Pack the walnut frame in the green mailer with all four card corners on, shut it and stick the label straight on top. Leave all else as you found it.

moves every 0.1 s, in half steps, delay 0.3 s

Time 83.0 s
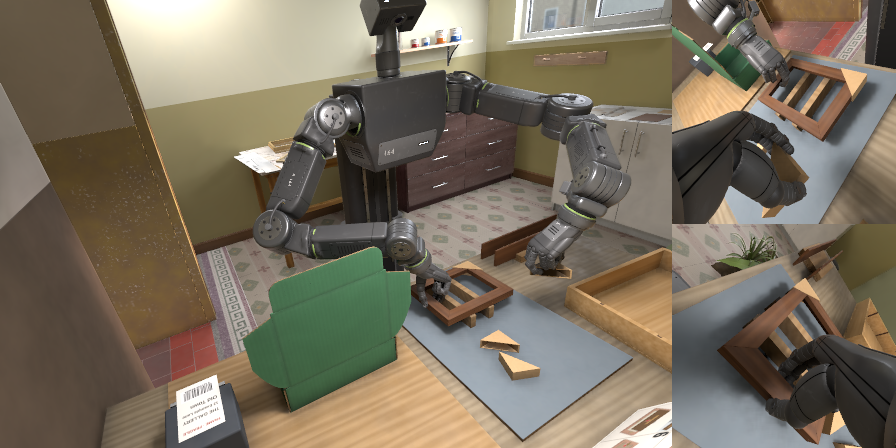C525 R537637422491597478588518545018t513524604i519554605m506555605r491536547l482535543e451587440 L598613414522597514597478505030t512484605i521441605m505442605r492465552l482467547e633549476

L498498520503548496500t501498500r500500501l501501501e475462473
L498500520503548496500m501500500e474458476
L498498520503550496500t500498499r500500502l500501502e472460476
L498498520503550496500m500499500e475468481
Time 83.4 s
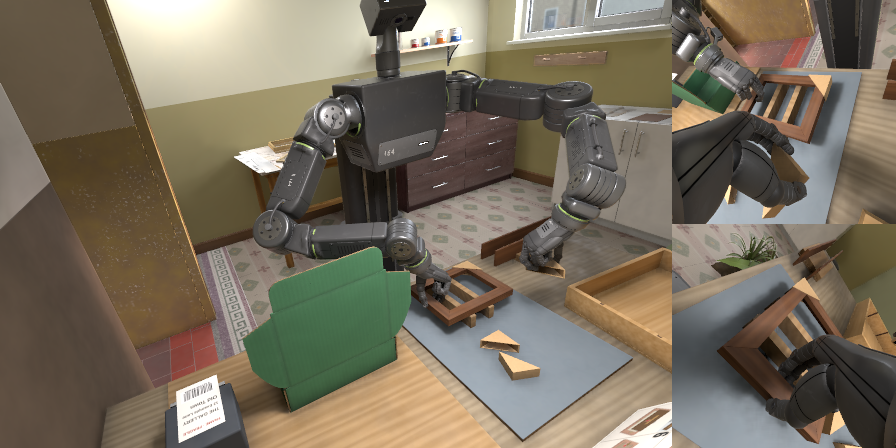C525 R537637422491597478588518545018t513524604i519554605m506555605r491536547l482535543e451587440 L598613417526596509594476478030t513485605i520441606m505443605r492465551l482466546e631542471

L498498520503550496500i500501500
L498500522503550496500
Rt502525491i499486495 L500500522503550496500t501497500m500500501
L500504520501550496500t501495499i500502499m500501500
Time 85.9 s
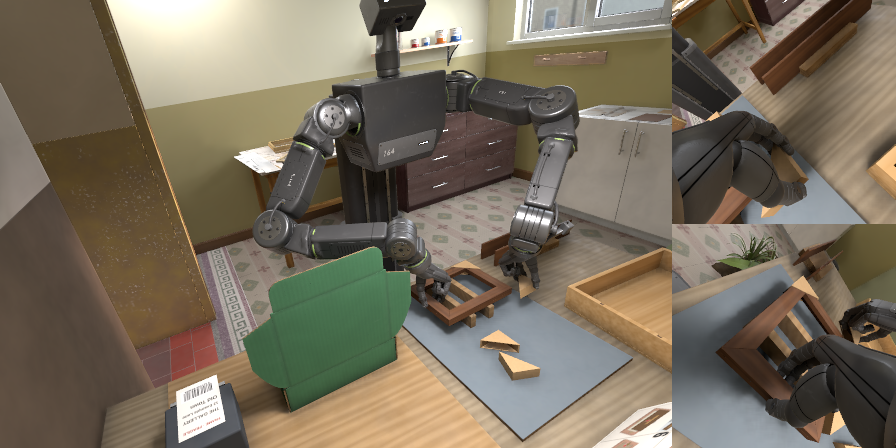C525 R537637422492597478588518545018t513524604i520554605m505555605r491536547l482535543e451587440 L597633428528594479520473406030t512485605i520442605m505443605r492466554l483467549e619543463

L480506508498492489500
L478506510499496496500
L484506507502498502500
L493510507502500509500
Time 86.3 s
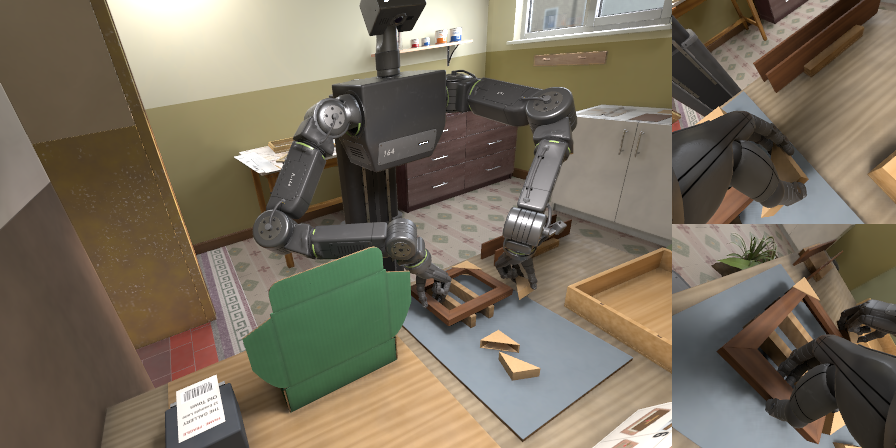C525 R537637422492597478588518545018t513524604i519554605m504555605r491536547l482535543e451587440 L595634428534592479522471407030t512485605i520442605m505443605r492466554l483467549e616543462

L499508504505500515500
L502508502506500520500
L502504502507500524500
L502504502507500526500
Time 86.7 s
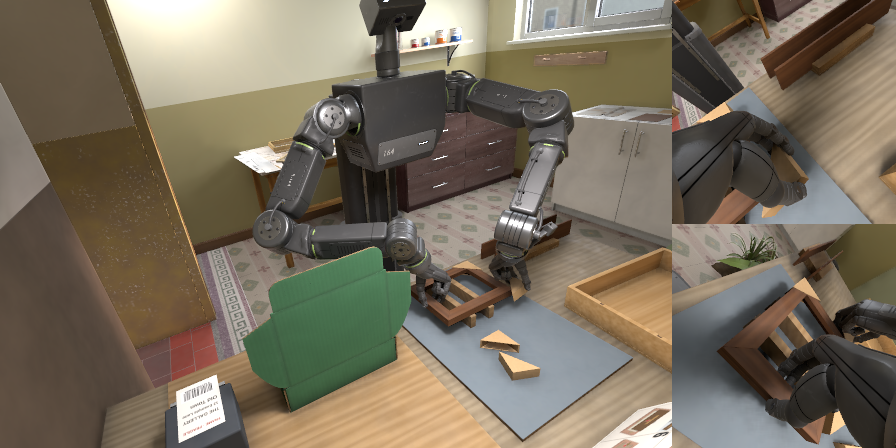C525 R537637422492597478588518545018t513524604i519554605m504555605r491536547l482535543e451587440 L592636429535592480524471407030t513485605i520442605m505442606r492466554l483467549e615545462

L502504502507500526500
Rt502525490 L502504502507500524500
L498502502
L493500505502500509500
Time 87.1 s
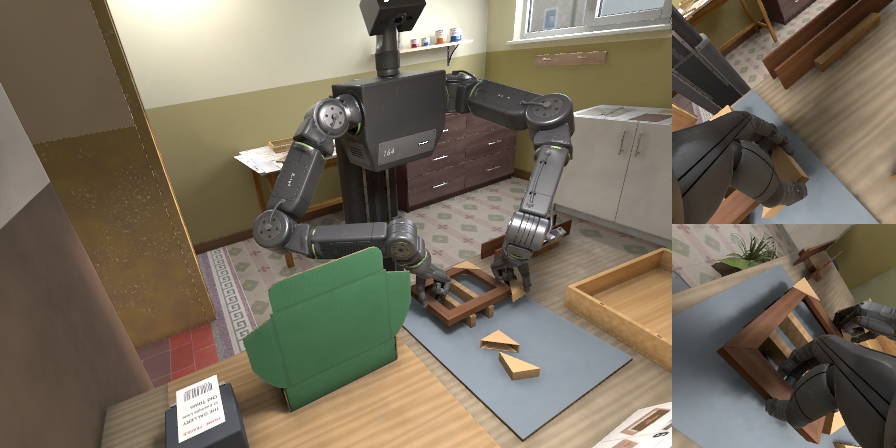C525 R537637422492597478588518545018t513523604i519554605m504555605r491536547l482535543e451587440 L592637429524596484527477406030t513485605i520442605m505443605r492466554l483467549e618547463

L489498506
L488498510
L488498510
L487498512e493494493
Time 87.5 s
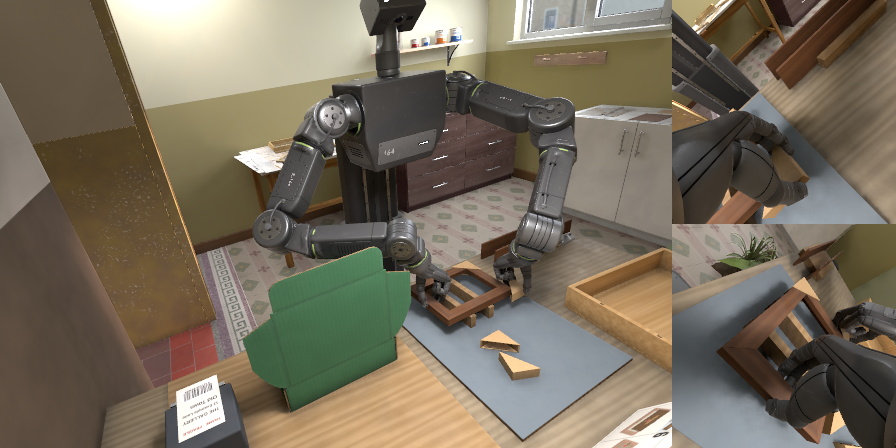C525 R537637422491597478588518545018t512524604i519554605m504555605r491536547l482535543e451587440 L592637429514598487529484406030t514485605i520442605m505443605r492466554l483467549e619549465

L490498508e495494495
hold
hold
hold
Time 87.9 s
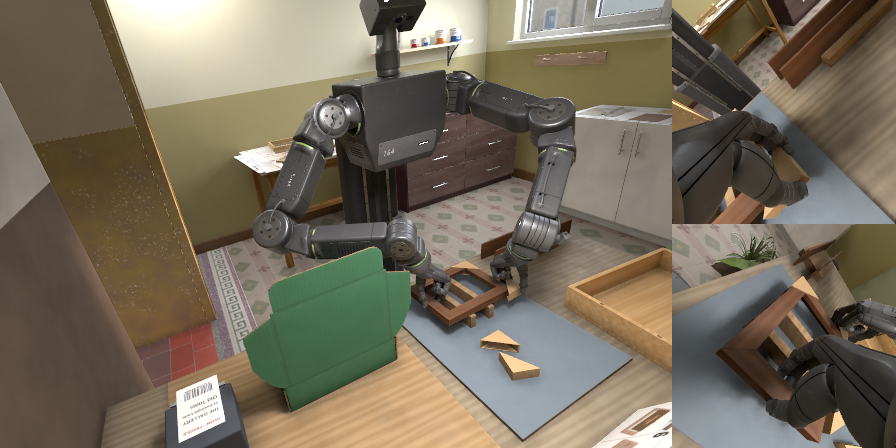C525 R537637422491597478588518545018t512523604i519554605m504555605r491536547l482535543e451587440 L590637430514598487529484406030t514485605i520442605m505443605r492466554l483467549e619549465

hold
Lt499499500
Lt500501500i500501500
Li500499500m500499500
Lt500502500i500498500m500498500
Lt500502500i500497500m500497500
Lt500503500i500496500m500496500
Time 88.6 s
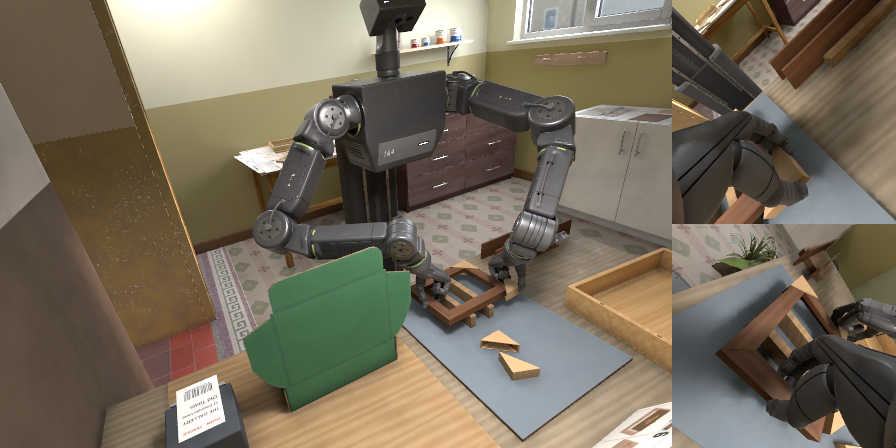C525 R537637422491597478588518545018t512523604i519554605m504555605r491536547l482535543e451587440 L589637431514598487529484406031t514486605i520442605m505443605r492466554l483467549e619548464

Lt500507500i499489500m500487500
Lt499511499i500482499m500479499r500500501
Lt499515499i499476498m500473498
Li498479497m501473497l500500501
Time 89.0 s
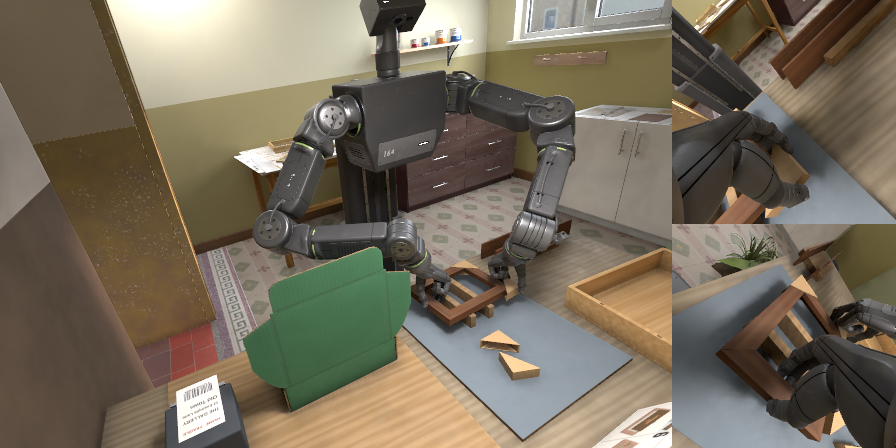C525 R537637422492597478588518545018t512524604i519554605m504555605r491536547l482535543e451587440 L589637431514598487529484406035t514488605i521440605m505441605r492466554l483467549e619548464

Lt500506500i499492500m501480498
Lt500502500i500502501m500498501
Lm500508502
Lm500511502
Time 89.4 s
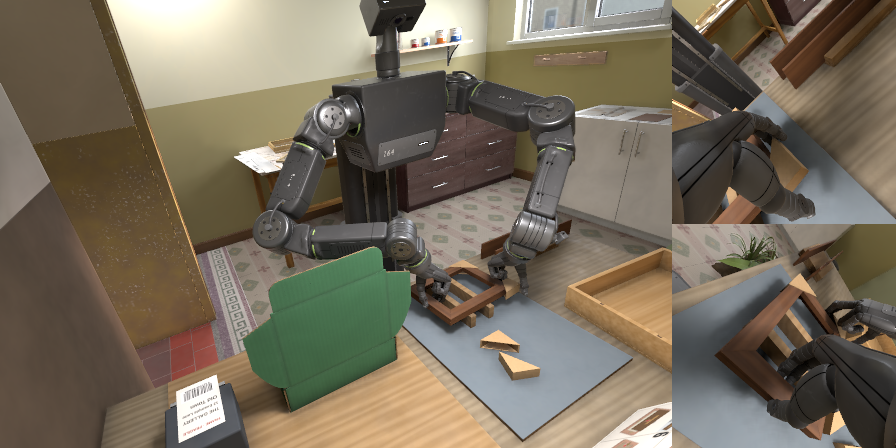C525 R537637422492597478588518545018t511524604i519554605m504555605r491536547l482535543e451587440 L589637431514598487529484406075t513502604i520415604m505414603r492467555l483467550e619548464

L499494506
Rt505525491m500487495 L498488510m500503501
L498476512
L498464508500498502500
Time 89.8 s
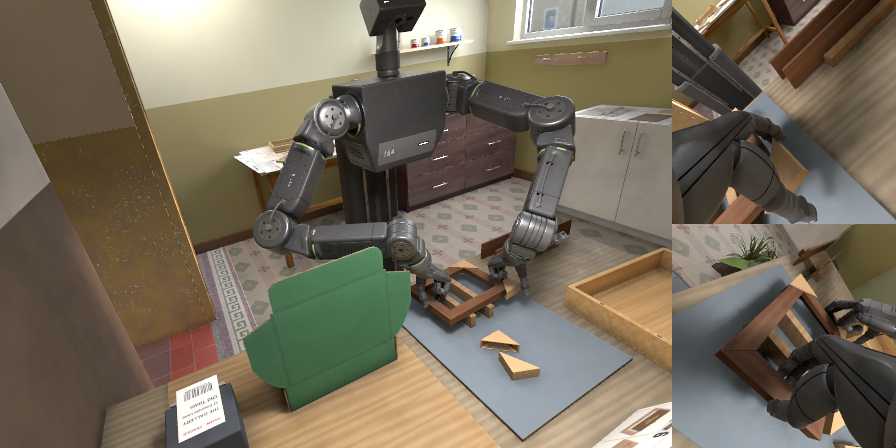C525 R537637422492597478588518545018t511524604i519554605m504555605r491536547l482535543e451587440 L589637431514598487529484406076t513504604i520417605m505414604r492466555l482467550e619548464

L497462504499490504500
L496470499500480508500
L495482497500468512500
L495490495499460516500
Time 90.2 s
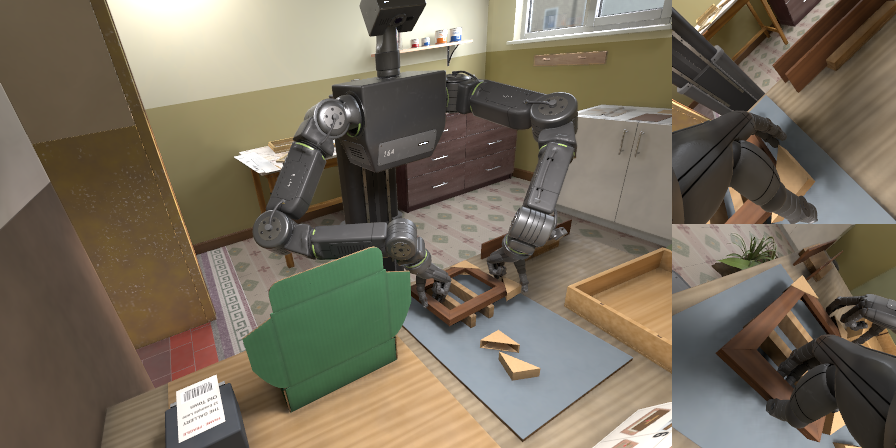C525 R537637422492597478588518545018t512524604i519554605m504555605r491536547l482535543e451587440 L589634432514598487529483406075t513504604i520417605m505417605r492466555l482467550e621546465

Rt503524491m500488495 L493496495496456518500e526510522
L493498495496454520500e529510526
L493500496494454519500e531510527
L493500496492454519500e533512529
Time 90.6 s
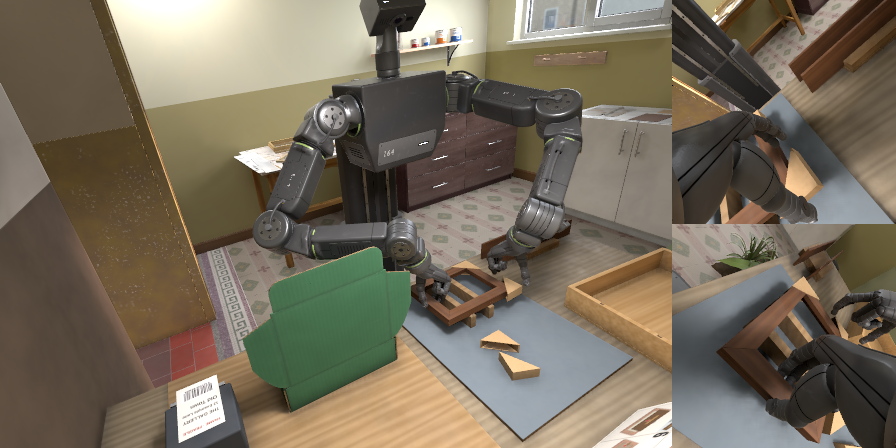C525 R537637422492597478588518545018t512524604i519554605m504555605r491536547l482535543e451587440 L588630431510599488543485411075t513504604i520417605m505417605r492466555l482467550e624545467

L493498496492454519500
L493498496490454518500
L491498496490454518500
L491500496489454516500
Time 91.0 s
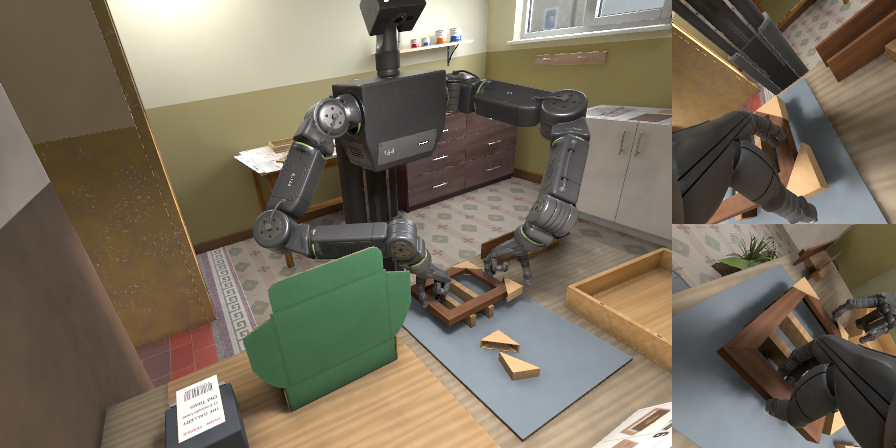C525 R537637422491597478588518545018t512524604i519554605m504555605r491536547l482535543e451587440 L586630430503599487566489426075t513504604i520417605m505417605r492466555l482467550e629547471

L491498496489456516500
L493498496489458514500e528504532
L492498498489464512500
L494498499492472509500
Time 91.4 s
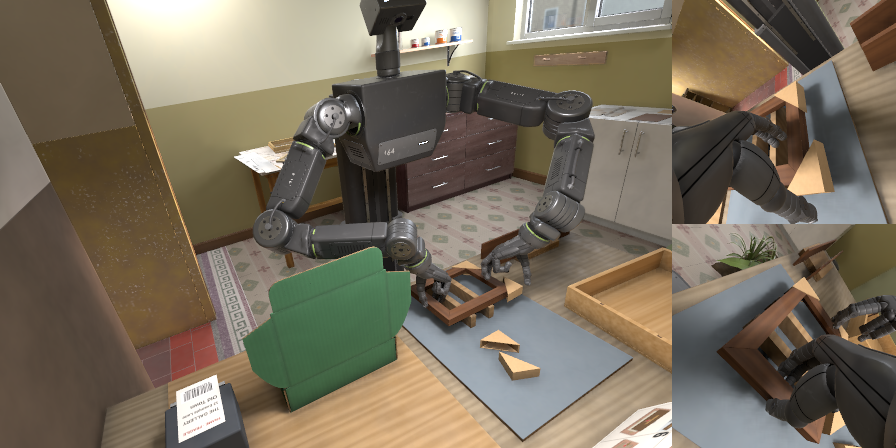C525 R537637422491597478588518545018t512524604i519554605m504555605r491536547l482535543e451587440 L585630429497598482584493446075t513504604i520417605m505417605r492466555l482467550e635549477

L496500501495482505500
hold
hold
hold
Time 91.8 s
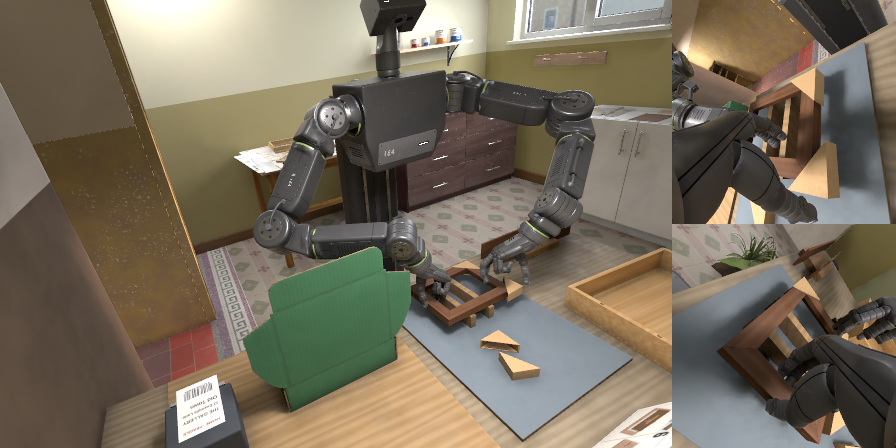C525 R537637422491597478588518545018t512524604i519554605m504555605r491536547l482535543e451587440 L583630428495597476594496465075t513504604i520417605m505417605r492466555l482467550e639549482

hold
L501506496498502502500
L504516493498504502500
L504524493
L501528496500502500500
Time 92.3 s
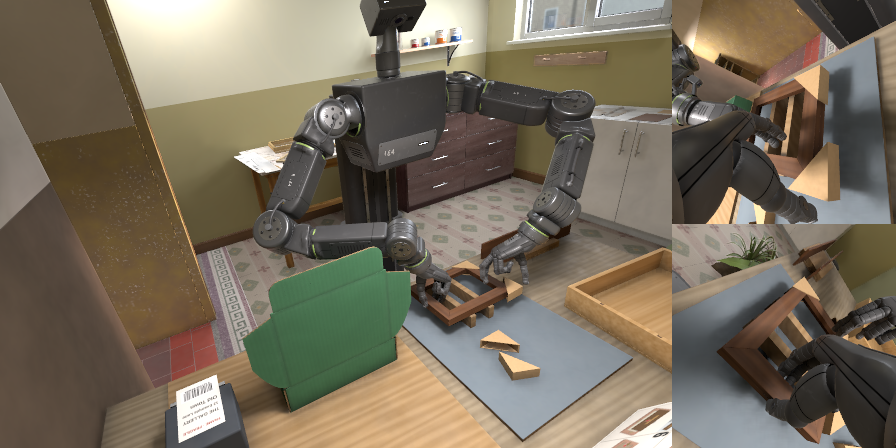C525 R537637422491597478588518545018t512524604i519554605m504555605r491536547l482535543e451587440 L583630428495597475595497469075t513504604i520417605m505417605r492466555l482467550e640549483

L500528500
L500524502
L500518502
L500508502
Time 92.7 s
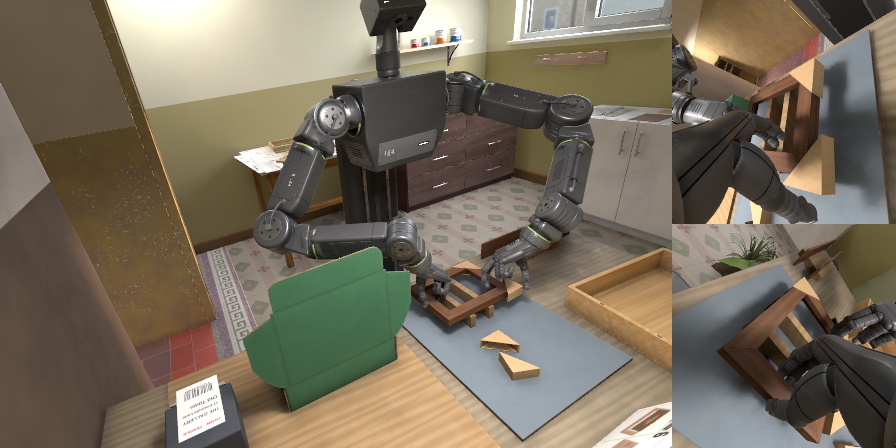C525 R537637422491597478588518545018t512524604i519554605m504555605r491536547l482535543e451587440 L584633426493596474594498467075t513504604i520417605m505417605r492466555l482467550e639552483

hold
hold
Rt502524491 L498498502500506500500t500497500i500505501m500503500
L496498501500510500500t500491500i500511501m500508500
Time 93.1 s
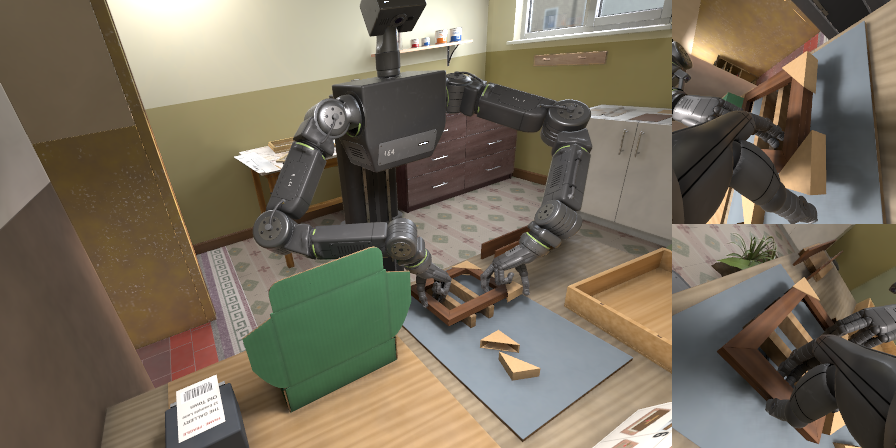C525 R537637422491597478588518545018t512524604i519554605m504555605r491536547l482535543e451587440 L584637426494596474594498467075t513504604i520417605m505417605r492466555l482467550e638555482

L494498501500514500500t500488500i500513500m500512500
L494500501500514500500t500488500i500511500m500512500
L494500501500514500500t500488500i500510500m500512500
L494500501500516500500t500499500i500506500m500501500
L494498501498516500500t501495500i500501500m500501499r500500499l500500499
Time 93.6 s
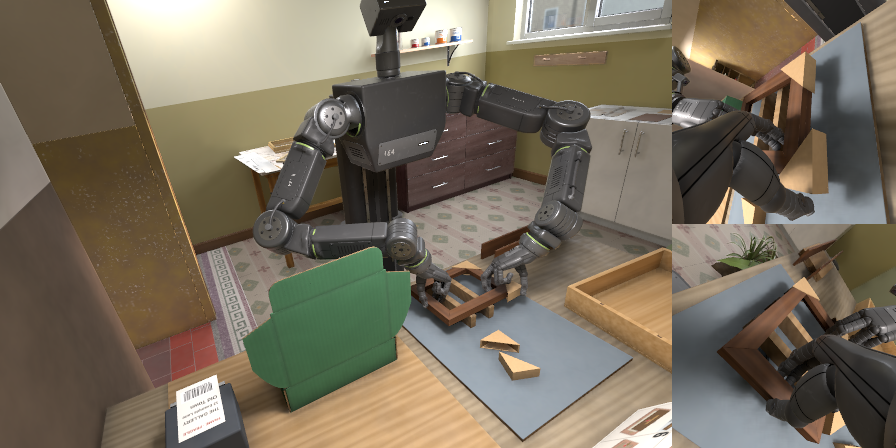C525 R537637422491597478588518545018t512524604i519554605m504555605r491536547l482535543e451587440 L583637426492596475593498463058t513497605i520427606m505425605r492466555l482467550e637555482

L494498501498516500500t502489499i500501499m499504498r500500498l500500498e487498485
L494498501498516500500t501478496i499508498m499512497r500500497
L494498501500514500500t501480496i499509498l501500498
L494498501500514500500t501482496i499510499m500514498r500500498l501500498
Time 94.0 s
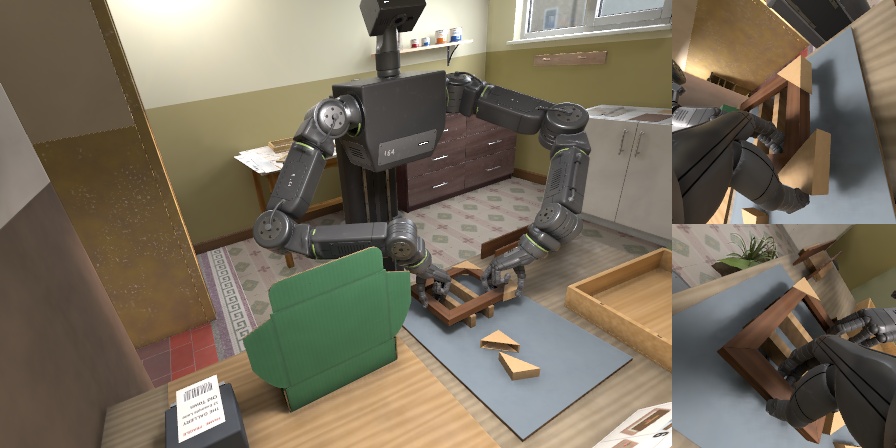C525 R537637422491597478588518545018t512524604i519554605m504555605r491536547l482535543e451587440 L582637426490596475589497454045t513490605i520435605m506430605r492466555l482467550e635556480

L494498501500514500500t503484496i500508499m499515497r500500498
L494498501500514500500t503484496r500500498l500500498
L494498501500514500500t504482496i500507499m499513498r500500498l500500498
Lt503482496r500500498
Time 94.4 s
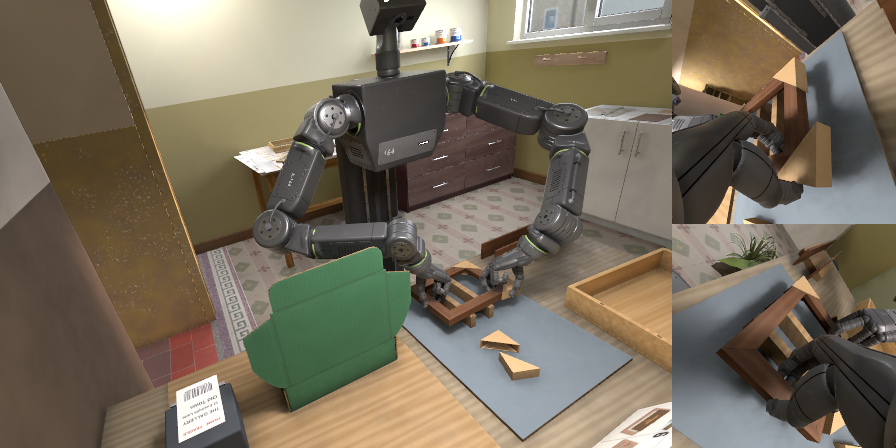C525 R537637422491597478588518545018t512524604i519554605m504555605r491536547l482535543e451587440 L581637426488596476585497448031t511481604i519441604m506434604r492467552l483467548e633556478

Lt503482495i499506499m500512497r500500498l500500498
Ll500499498
Lt502485496i499504499m499509498r499499499
Lt502487497i500503499m499508498r499499499
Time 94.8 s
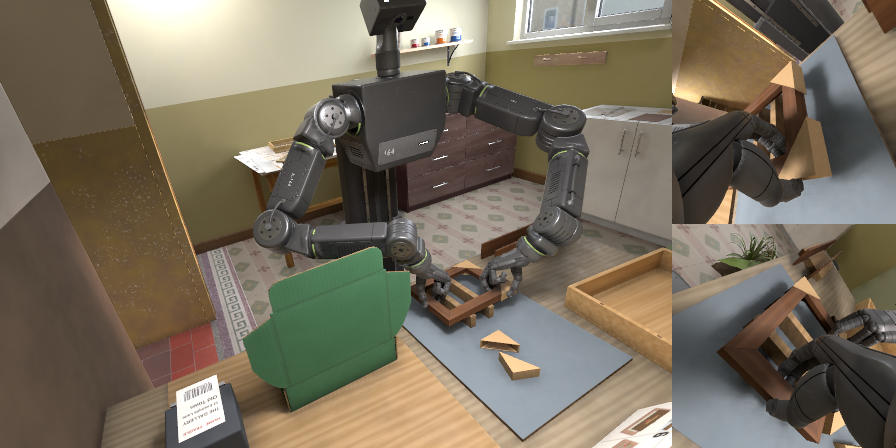C525 R537637422491597478588518545018t512524604i519554605m504555605r491536547l482535543e451587440 L580637426486596477581498441026t513480604i520445604m505438605r492467550l483467545e632556477

Lt502489498i500502500m499507499l500499499
Lt502491499i500501500m499506499r500499499
Lt502493499m499505499
L500498502500502500500t503485496i499504498m499509497r500499500l500500501
L498498502500506498500t504475491i499509497m499514495
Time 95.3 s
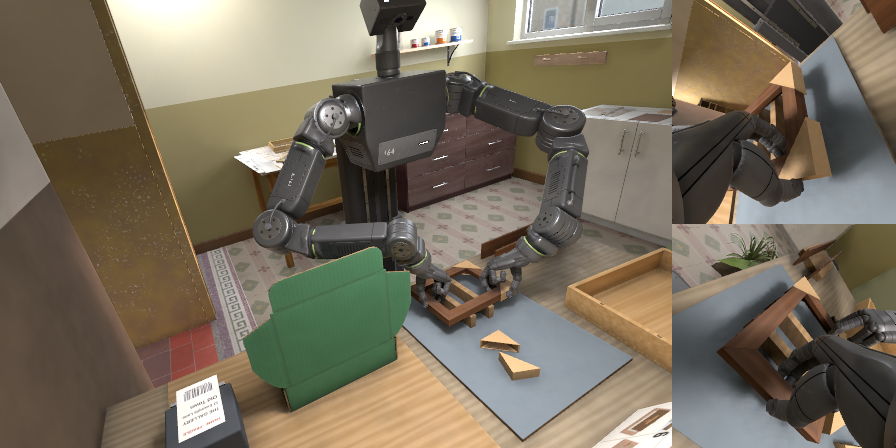C525 R537637422491597478588518545018t512524604i519554605m504555605r491536547l482535543e451587440 L580637425486596477580497440026t512480604i520445605m506439605r491466548l482466543e631556477

L496498501500510498500t505471489i499511496m499516494r500499500
L496498501500512498500t505470488i499512496m499517494l500499500
L496498501500510500500t505470488i498513496m499518494l500499499
Lm499517494
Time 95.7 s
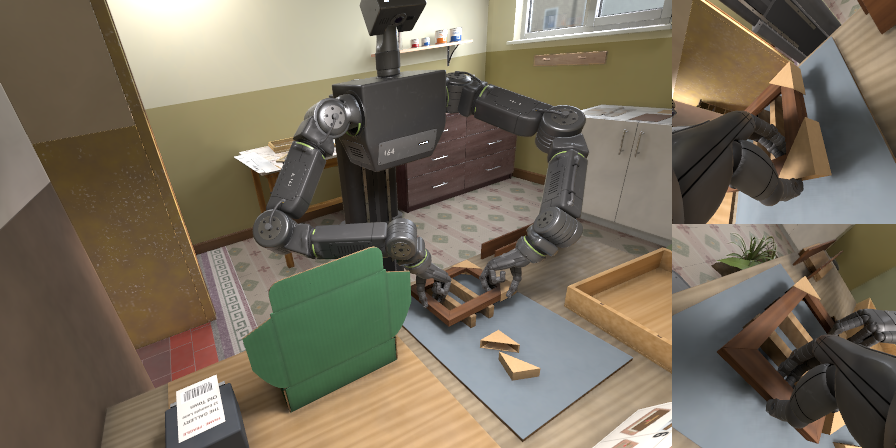C525 R537637422491597478588518545018t512524604i519554605m504555605r491536547l482535543e451587440 L580637425486596478579497439024t512479604i519446604m505439605r492465548l482466544e631556476

L498498502t505473490i498511497m499515495r500499499
Lt506476492i499508498m499512496
Lt506480494i499507498m499510497
Lt506483495i500505498m500509497
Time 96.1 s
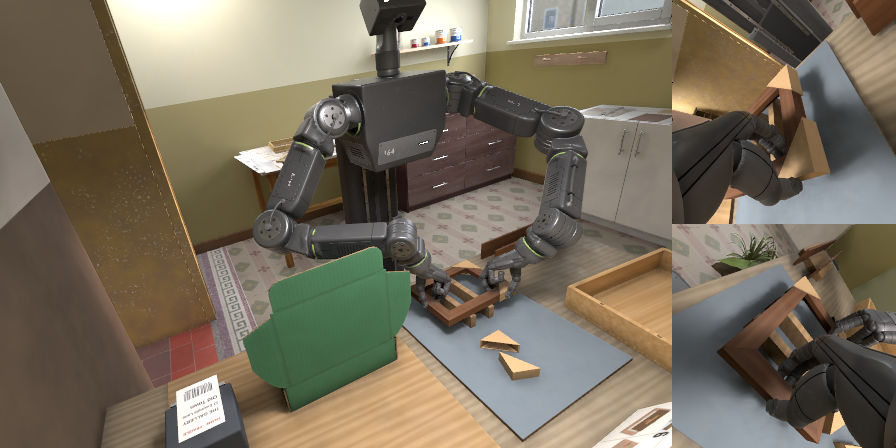C525 R537637422491597478588518545018t512523604i519554605m504555605r491536547l482535543e451587440 L580637425485597479576497435023t511479604i519447604m505441605r492464547l482465543e630557475

Lt505485496i500504499m500508498
Lt505486497m499507498
Lt505487497i499504499m499507498
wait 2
L498498502500504500500t505484496i499505499m499508498
L498498500500510500500t505483495m499509497
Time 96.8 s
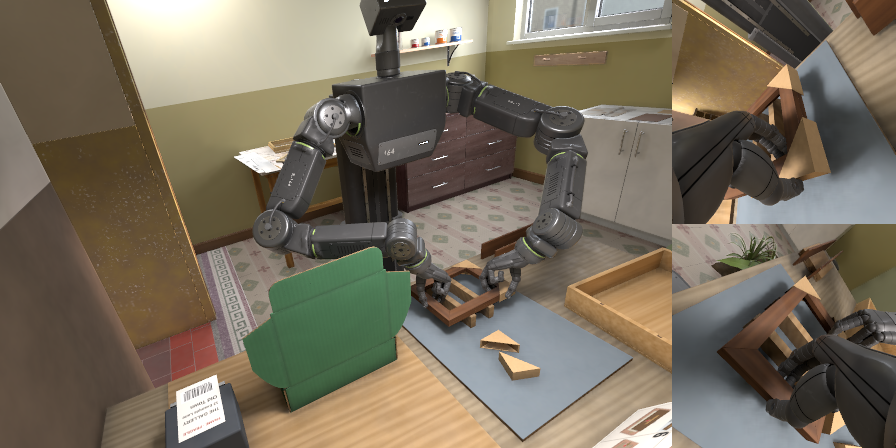C525 R537637422492597478588518545018t512524604i519554605m504555605r491536547l482535543e451587440 L579637425485597479576497435024t512480604i520446605m506440605r492463547l482465543e630557475

L496498499500516500500i499506498
L496498499500520500500
L494498499500522500500
L494498501500522500500t503481495i499507498
L494498501500520500500t502480494m499509497
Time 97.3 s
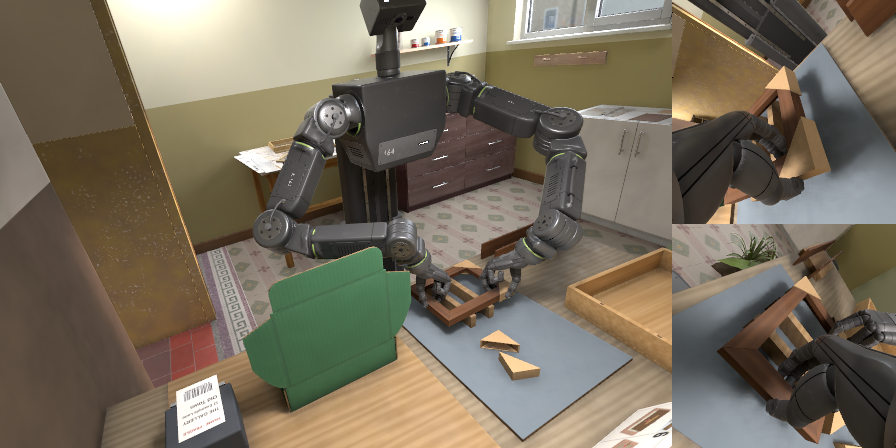C525 R537637422491597478588518545018t512523604i519554605m504555605r491536547l482535543e451587440 L579637425484597480571497429023t514479604i519446605m506441605r492463547l482465543e628557473

L494498501502518500500i499508498
Rt501525490i499488496m501489496 Lm499508498
Lt499481494m500507498
hold
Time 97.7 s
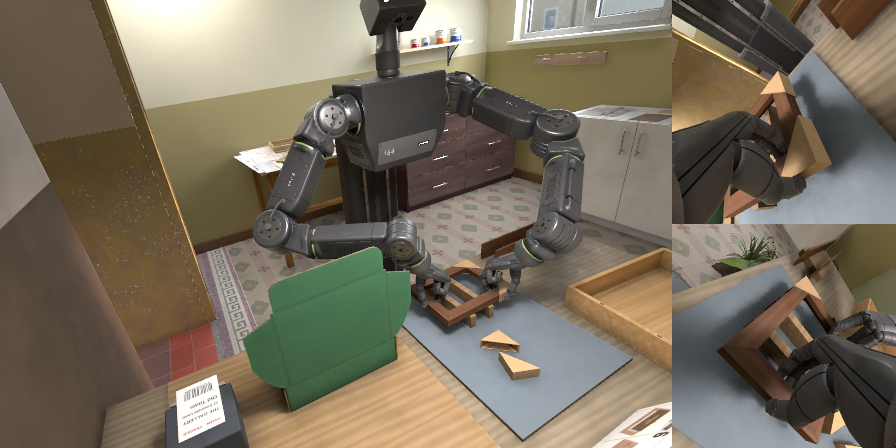C525 R537637422491597478588518545018t512523604i519553605m504554605r491536547l482535543e451587440 L579637425482597482563497422023t516479604i519446605m505442605r492463547l482465543e626557472

Lt498483495i500507498m500506498
Lt497484496
Rt500524491i498489496m499490496 Lt497485496m499505498
Li499506498
Rm499491496 Lt496486496
hold
Rt501524491 Lt497484495
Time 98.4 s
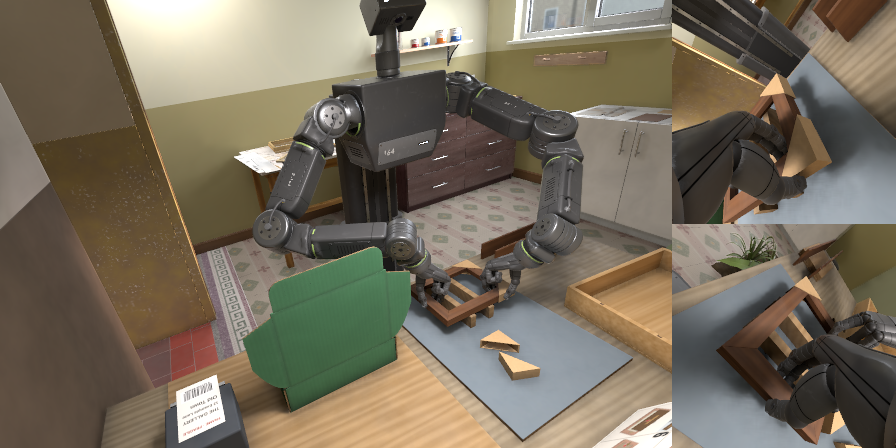C525 R537637422491597478588518545018t513523604i520553605m505554605r491536547l482535543e451587440 L578637424481597483560498420023t516479604i519445605m505443605r492463547l482465543e624558471

Rt501525491 Lt498492498i500503499m500502499
Lt501500500i501500500m500500501
Lt500501500i500499500m500499500
Lt500501500i500498500m500498500
Rm500489496 Lt500501500i499498500m500498499
L502500502t500502500i500497500m500497500
Lt499508500i500491500m500492500r500501503l500502502
Lt498513500i501485501m500487501l500501502
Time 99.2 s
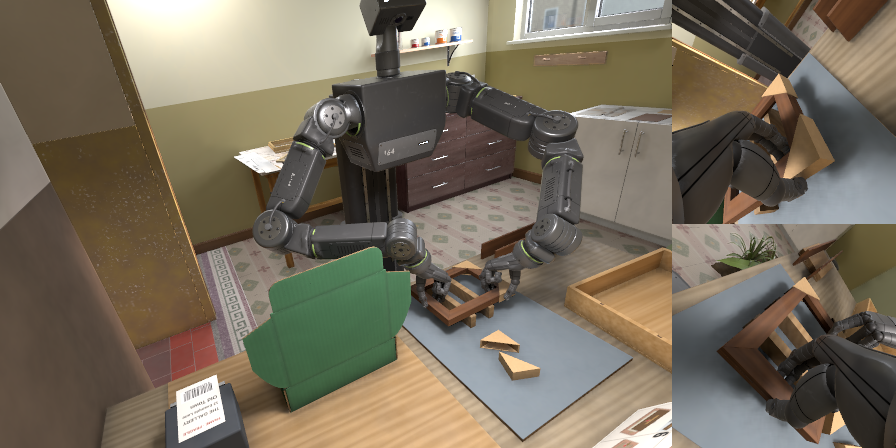C525 R537637422492597478588518545018t512524604i520554605m505555605r491536547l482535543e451587440 L578637424481597483560498420026t516481604i519444605m505441605r492463547l482465543e624558471

Lt498511500r500502506l501502505
Lt498506500m500494500r500500503l500500503
Lr499499503l500500502
Lr500500502l500500501
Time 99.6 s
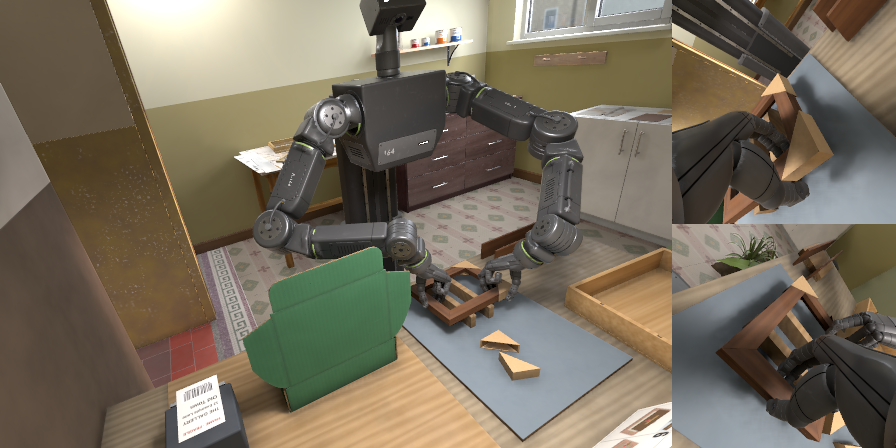C525 R537637422491597478588518545018t512524604i520554605m506555605r491536547l482535543e451587440 L578637424481597483560498420042t515488605i519435605m506433605r492464549l481466544e624558471

Rt503523492 L499492504r500500502l500500501e501490496
L499480506l500500501
L498470508498496500500r500501501l500500501
L500466508500484500500r500501501l501501502
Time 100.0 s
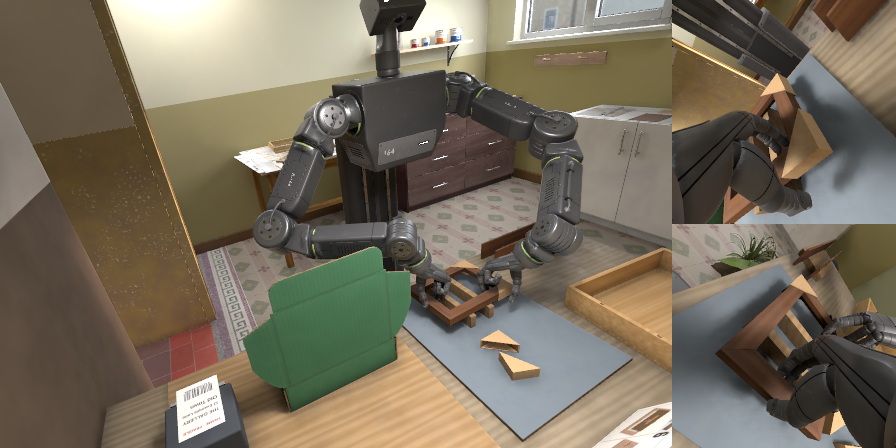C525 R537637422492597478588518545018t512524604i520554605m506555605r491536547l482535543e451587440 L578637424481597483560498420054t513494605i520428606m506427605r491465553l481466547e624558471

L504472511500472500500r500501501
L508482512500460500500
L507492514500454500500
L507498514500450500500e538488532
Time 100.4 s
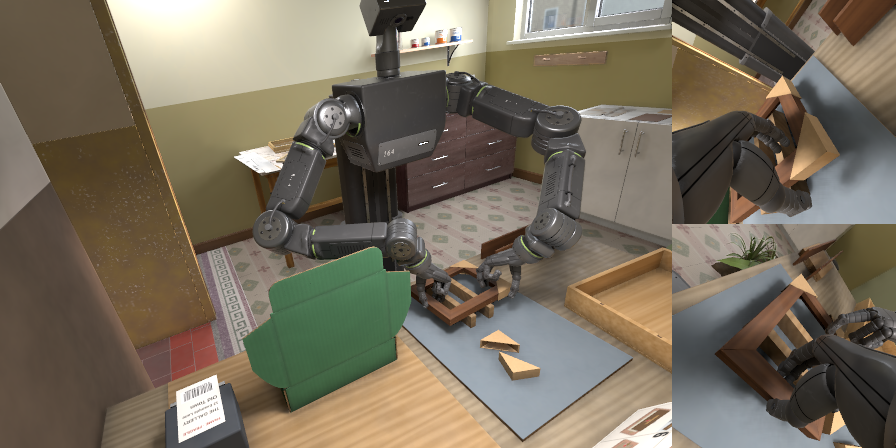C525 R537637422492597478588518545018t512524604i520554605m506555605r491536547l482535543e451587440 L578633425482597482562497421054t513494605i520428606m506427605r492466555l482467549e626555471

L507498514500450500500
L507498514500448500500
L507496514500448500500
L507498514502448500500
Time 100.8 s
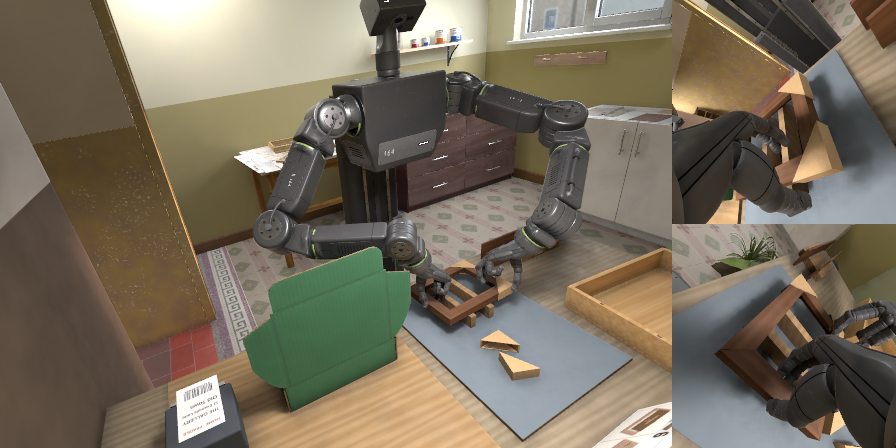C525 R537637422491597478588518545018t512524604i520554605m506555605r491536547l482535543e451587440 L579631426487597479579497438054t513494605i520428606m506427605r492466555l482468550e633553476

L507498514500450500500
L507498514500452500500e522478521
Rt504522492i499489496 L506504511500460500500
L504512509500468500500
